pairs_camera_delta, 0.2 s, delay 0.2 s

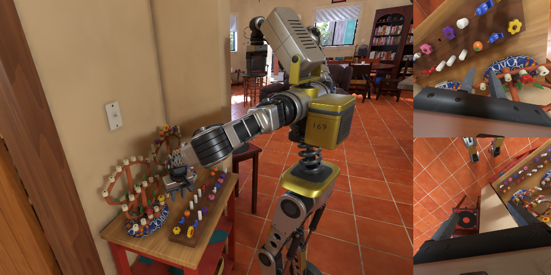R 247 -329 1099, 6 92 38, -72 30 -62, 110. L -119 249 930, -7 81 58, -88 22 -42, 31. Base. Camera 1456, -6 -92 -38

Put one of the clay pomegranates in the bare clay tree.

R: position x=+0 y=+0 z=+0 | L: position x=+32 y=+28 z=-1 rotation rx=+0.2 ry=+3.4 rz=+1.0 | base forward=+0 left=+0 turn_left=+0.0
